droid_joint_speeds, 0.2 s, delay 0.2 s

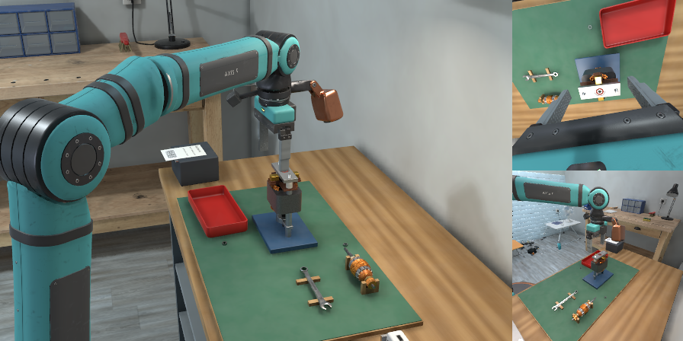R joints -43 4 90 0 86 35, 530 434 215, 0 0 -100, -13 99 0, 104. Camera 218 -686 728, 21 88 -43, 97 -24 -1

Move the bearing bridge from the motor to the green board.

[0.01, 0.01, 0.05, 0.00, -0.07, -0.01, 0.05]
